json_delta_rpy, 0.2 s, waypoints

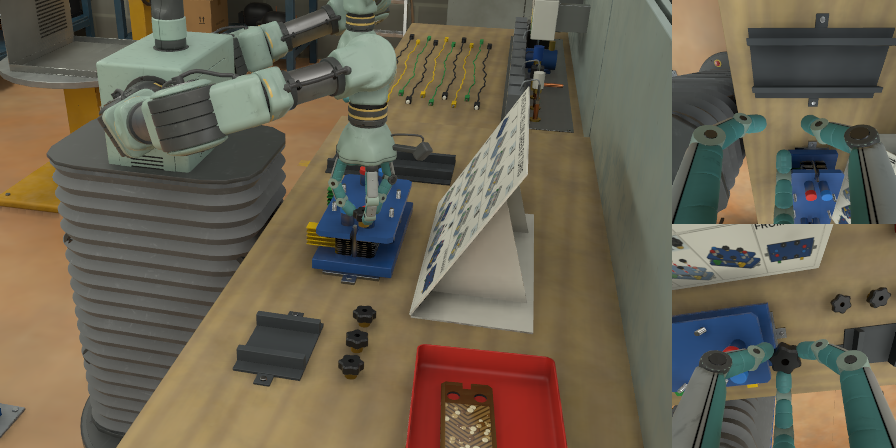R 479 -298 144, 0 0 -100, -60 -80 0, 29, tips 0 -21 146, 21 12 146, -19 11 146. L 369 164 175, 0 -1 -100, 86 51 0, 43, tips 0 29 147, 26 -15 146, -25 -15 146. Base. Camera 687 -1395 692, -20 87 -46, 97 23 1

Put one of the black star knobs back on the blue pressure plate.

{"right": {"position": {"x": -16.8, "y": 25.7, "z": 12.6}, "rotation": {"roll": 0.1, "pitch": 0.0, "yaw": 33.5}, "grip": 0.10, "thumb": {"thumb_x": 0.0, "thumb_y": 12.5, "thumb_z": -5.4}, "index": {"index_x": -16.1, "index_y": -9.4, "index_z": -7.2}, "middle": {"middle_x": 15.4, "middle_y": -9.2, "middle_z": -7.3}}, "left": {"position": {"x": 0.0, "y": -0.4, "z": 0.0}, "grip": 0.31, "thumb": {"thumb_x": 0.0, "thumb_y": 0.7, "thumb_z": 0.0}, "index": {"index_x": -0.1, "index_y": -0.3, "index_z": -0.1}, "middle": {"middle_x": -0.3, "middle_y": -0.3, "middle_z": 0.0}}, "base": {"forward": 0.0, "left": -0.2, "turn_left": 0.0}}
